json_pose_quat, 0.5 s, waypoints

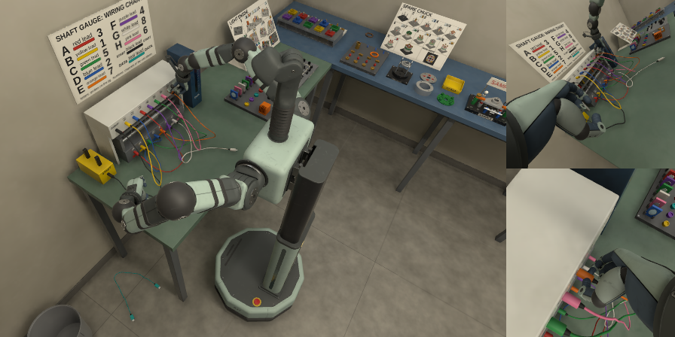R 654 -188 1079, 47 56 -68, -8 -74 -66, 2, tips 15 28 90, 15 48 92, 5 38 53, -8 36 47. L 393 302 1102, 5 -41 -91, -67 66 -34, 14, tips 14 -21 90, 14 -58 91, 6 -37 62, -8 -34 55. Base. Camera -178 748 2106, 23 -57 -79, -88 -47 8
{"right": {"position": [0.654, -0.188, 1.079], "rotation": [0.336, -0.908, 0.125, -0.215], "gripper": 0.002, "thumb": [0.015, 0.028, 0.090], "index": [0.015, 0.048, 0.092], "middle": [0.005, 0.038, 0.053], "ring": [-0.008, 0.036, 0.047]}, "left": {"position": [0.393, 0.302, 1.102], "rotation": [0.054, 0.354, -0.910, 0.206], "gripper": 0.014, "thumb": [0.014, -0.021, 0.090], "index": [0.014, -0.058, 0.091], "middle": [0.006, -0.037, 0.062], "ring": [-0.008, -0.034, 0.055]}, "base": [0.000, 0.000, 0.000]}

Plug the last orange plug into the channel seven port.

{"right": {"position": [0.657, -0.188, 1.080], "rotation": [0.337, -0.907, 0.126, -0.217], "gripper": 0.004, "thumb": [0.015, 0.027, 0.090], "index": [0.016, 0.049, 0.092], "middle": [0.005, 0.037, 0.053], "ring": [-0.008, 0.035, 0.049]}, "left": {"position": [0.393, 0.301, 1.102], "rotation": [0.055, 0.354, -0.911, 0.206], "gripper": 0.013, "index": [0.014, -0.058, 0.092], "middle": [0.006, -0.036, 0.062], "ring": [-0.009, -0.034, 0.056]}}
